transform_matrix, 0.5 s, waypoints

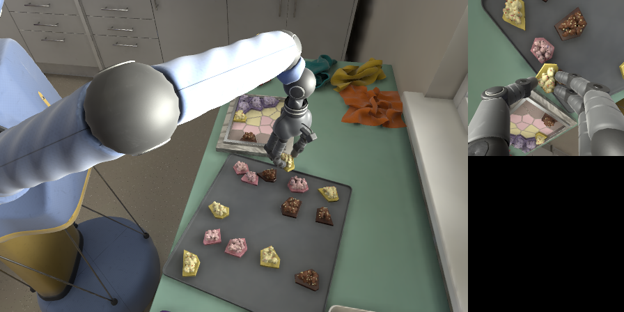R 827 -93 106, -1 5 -100, -92 -40 -1, 31, tips 0 -27 177, 15 26 178, -15 27 178. Base. Camera 634 -766 835, 3 69 -73, 100 -8 -3
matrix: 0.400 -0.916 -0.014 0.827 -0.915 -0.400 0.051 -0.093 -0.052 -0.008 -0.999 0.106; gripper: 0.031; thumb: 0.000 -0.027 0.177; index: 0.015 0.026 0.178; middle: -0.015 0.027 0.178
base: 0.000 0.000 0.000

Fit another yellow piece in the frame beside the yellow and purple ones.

matrix: 0.855 -0.518 -0.024 0.794 -0.514 -0.852 0.100 0.055 -0.072 -0.073 -0.995 0.105; gripper: 0.016; thumb: 0.000 -0.020 0.174; index: 0.015 0.019 0.176; middle: -0.015 0.021 0.177
base: 0.000 0.000 0.001
